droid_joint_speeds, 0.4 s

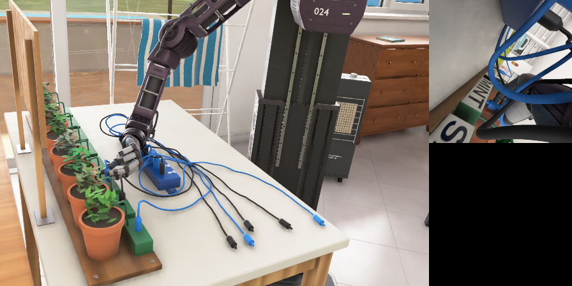R joints -7 51 -41 47 -126 -56 114, 363 -508 67, 76 -62 -19, 64 77 6, 8, tips 11 29 105, 20 49 105, 5 50 106, -9 36 47, -18 35 43. Torso joints 816. Base. Camera 1209 -298 536, -92 3 -40, -1 100 9

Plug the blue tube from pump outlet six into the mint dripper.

[-0.06, 0.03, 0.03, 0.10, 0.04, 0.02, -0.06, 1.00, -0.002, -0.039, 0.015, 0.004, 0.020, 0.007, 0.003, 0.019, 0.009, 0.001, -0.003, 0.013, -0.001, -0.001, 0.009, 0.000, 0.000, 0.000, 0.000]
